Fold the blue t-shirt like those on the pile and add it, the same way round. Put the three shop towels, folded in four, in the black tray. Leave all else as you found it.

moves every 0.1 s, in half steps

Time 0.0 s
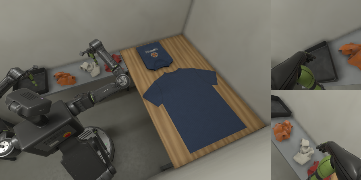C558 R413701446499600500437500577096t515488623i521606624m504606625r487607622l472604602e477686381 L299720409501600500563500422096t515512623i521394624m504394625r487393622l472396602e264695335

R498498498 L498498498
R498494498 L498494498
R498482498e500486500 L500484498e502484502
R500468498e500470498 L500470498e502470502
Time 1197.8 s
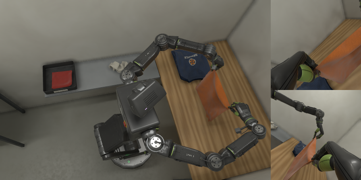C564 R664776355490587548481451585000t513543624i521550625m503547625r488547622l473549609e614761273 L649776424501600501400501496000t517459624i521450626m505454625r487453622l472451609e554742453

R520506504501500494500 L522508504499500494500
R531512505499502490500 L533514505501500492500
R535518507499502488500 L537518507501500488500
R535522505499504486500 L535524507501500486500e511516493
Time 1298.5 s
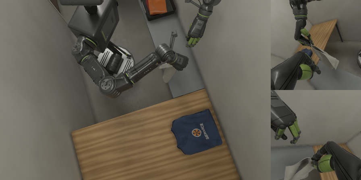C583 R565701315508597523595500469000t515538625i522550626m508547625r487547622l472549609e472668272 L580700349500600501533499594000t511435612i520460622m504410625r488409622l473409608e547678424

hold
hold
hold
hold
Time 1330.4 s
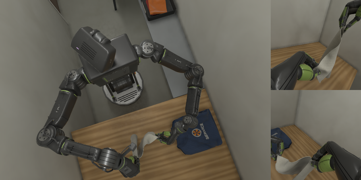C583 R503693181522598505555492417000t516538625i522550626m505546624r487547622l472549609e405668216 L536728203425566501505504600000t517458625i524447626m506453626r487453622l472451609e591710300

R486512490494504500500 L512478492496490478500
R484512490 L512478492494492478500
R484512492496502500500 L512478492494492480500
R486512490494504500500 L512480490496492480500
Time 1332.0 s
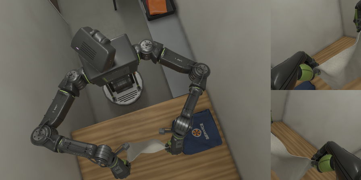C583 R492706171521597488547479414000t516538625i522550626m505545624r487547622l472549609e395674216 L547715191478595478486519597000t517458625i524447626m506453626r487453622l472451609e588687293

R488516492494506498500 L506484486496492478500
R490514494494504498500 L504486486496494480500
R492512494496504500500 L504488488498494482500
R494508494498504500500 L502488490498494486500
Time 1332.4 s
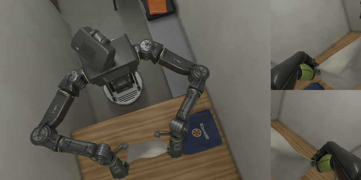C583 R490710168521596483543475413000t516538625i522550626m505545624r487547622l472549609e393676216 L549712187494597475485524596000t517458625i524447626m506453626r487453622l472451609e585684290

R496506496498502500500 L502492494498496490500
R496502500 L500496498498498494500
hold
hold
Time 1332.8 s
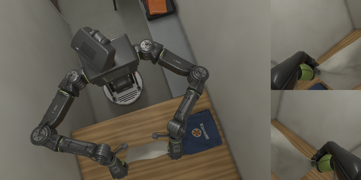C583 R489711167521596482542475413000t516538625i522550626m505545624r487547622l472549609e393677216 L549711186501596474484526595000t517458625i524447626m506453626r487453622l472451609e583683288

hold
hold
hold
L502500504
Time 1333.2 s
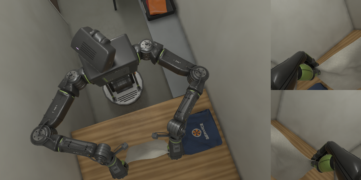C583 R489711167521596482542475413000t516538625i522550626m505545624r487547622l472549609e393677216 L549711186501596474484526595000t517458625i524447626m506453626r487453622l472451609e583683288

hold
hold
L500498502
hold
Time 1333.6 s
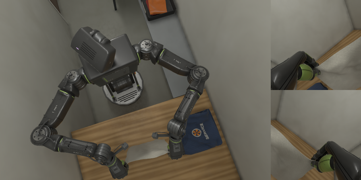C583 R489711167521596482542475413000t516538625i522550626m505545624r487547622l472549609e393677216 L550711186501596474484526595000t517458625i524447626m506453626r487453622l472451609e584683289

hold
hold
hold
hold
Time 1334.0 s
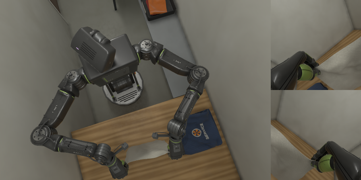C583 R489711167521596482542475413000t516538625i522550626m505545624r487547622l472549609e393677216 L550711186501596474484526595000t517458625i524447626m506453626r487453622l472451609e584683289

hold
hold
hold
hold
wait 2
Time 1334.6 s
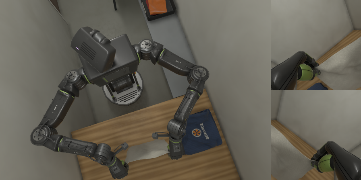C583 R489711167521596482542475413000t516538625i522550626m505545624r487547622l472549609e393677216 L550711186501596474484526595000t517458625i524447626m506453626r487453622l472451609e584683289

hold
hold
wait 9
R502500500498502500500 L502498500
R502500496498502502500 L504500498
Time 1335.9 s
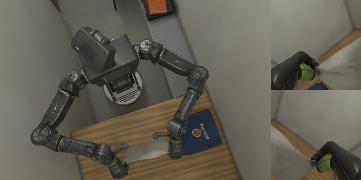C583 R489711167521596481541474413000t516538625i522550626m505545624r487547622l472549609e393677216 L550711185501596474484526595000t517458625i524447626m506453626r487453622l472451609e584683288

R502502494498502502500 L504502494
R504502492498504502500 L504504492500502500500
R504504490498504502500 L506504490
R504504488498504502500 L506504490
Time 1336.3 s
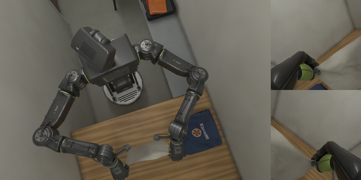C583 R490712164519596480540474412000t516538625i522550626m505545624r487547622l472549609e395677215 L551713183501597474484526595000t517458625i524447626m506453626r487453622l472451609e583684287

R504506488498504502500 L506504490498502500500
R504504490498504502500 L506504490
R504504488496504502500 L506504488
R506504488496504502500 L506504488
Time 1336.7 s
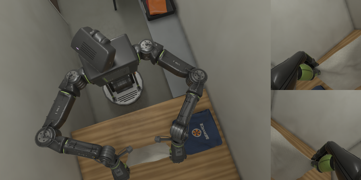C583 R491714161516596478538473411000t516538625i522550626m505545624r487547622l472549609e398677214 L553714180500596473485527595000t517458625i524447626m506453626r487453622l472451609e582685286

R506504488498504502500 L506504490500502500500
R504504488498504502500 L508504490
R504504490 L506504490
R504504492498502502500 L506502492498500500500
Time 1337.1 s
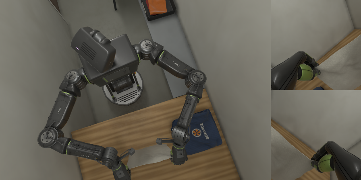C583 R492715158515596476536473411000t516538625i522550626m505545624r487547622l472549609e401678213 L554716177500596473486526595000t517458625i524447626m506453626r487453622l472451609e581686284

R502502494498502502500 L504502494
R502500496498502502500 L504500496
hold
L500498502
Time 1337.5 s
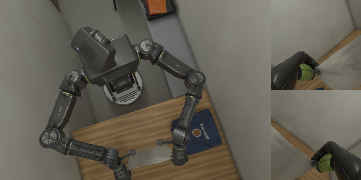C583 R493716157513596475536472411000t516538625i522550626m505545624r487547622l472549609e402678213 L555716176500596473486527595000t517458625i524447626m506453626r487453622l472451609e581687284

L498498502500502498500
hold
hold
L500498504
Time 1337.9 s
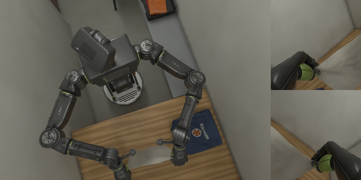C583 R493716157513596475536472411000t516538625i522550626m505545624r487547622l472549609e402678213 L555716176500596473487527595000t517458625i524447626m506453626r487453622l472451609e581687283

hold
hold
hold
hold
hold
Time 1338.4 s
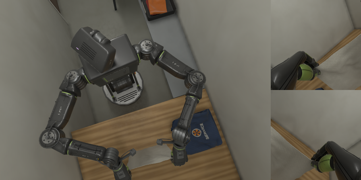C583 R493716157513596475536472411000t516538625i522550626m505545624r487547622l472549609e402678213 L555716176500596473487527595000t517458625i524447626m506453626r487453622l472451609e581687284

hold
hold
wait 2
R498502504 L500504504
R498508506 L500510506498500500500
